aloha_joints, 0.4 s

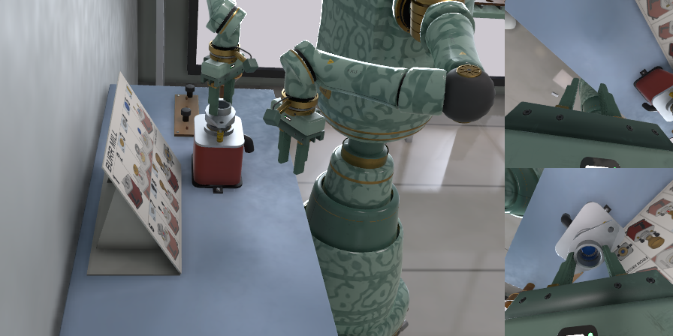R joints 97 8 -105 92 -116 89 -71, 428 19 963, 0 0 -100, 78 63 0, 49. L joints 83 72 -86 124 114 -103 -77, 376 319 984, 0 0 -100, 31 -95 0, 37. Torso joints 368. Base. Camera 878 1327 1677, -32 -78 -54, -94 33 8
[1.444, 1.248, -1.509, 2.163, 1.989, -1.795, -1.350, 0.34, 1.685, 0.132, -1.836, 1.598, -2.020, 1.555, -1.243, 0.44, 0.368, 0.000, 0.000, 0.000]

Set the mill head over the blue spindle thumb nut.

[1.444, 1.248, -1.509, 2.163, 1.989, -1.795, -1.350, 0.34, 1.675, 0.137, -1.844, 1.597, -2.026, 1.542, -1.250, 0.35, 0.368, 0.000, 0.000, 0.000]
